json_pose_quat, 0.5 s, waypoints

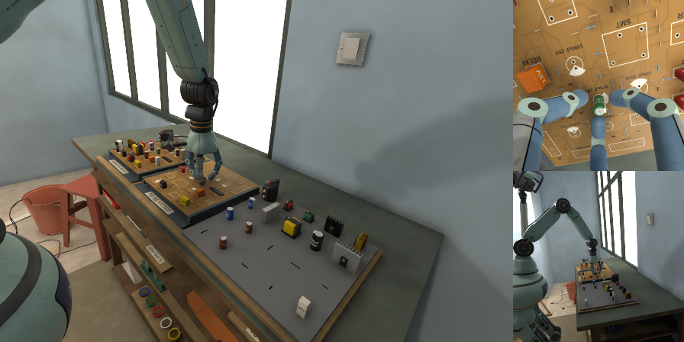R 457 141 855, 5 1 -100, 71 70 4, 28, tips 0 -22 147, 19 11 146, -20 11 146. Base. Camera 64 -404 1197, 69 59 -42, 68 -73 9
{"arm": {"position": [0.457, 0.141, 0.855], "rotation": [0.020, 0.385, 0.923, 0.013], "gripper": 0.028, "thumb": [0.000, -0.022, 0.147], "index": [0.019, 0.011, 0.146], "middle": [-0.020, 0.011, 0.146]}, "base": [0.000, 0.000, 0.000]}

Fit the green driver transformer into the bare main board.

{"arm": {"position": [0.458, 0.137, 0.863], "gripper": 0.039, "thumb": [0.000, -0.028, 0.147], "index": [0.024, 0.014, 0.146], "middle": [-0.025, 0.014, 0.146]}}
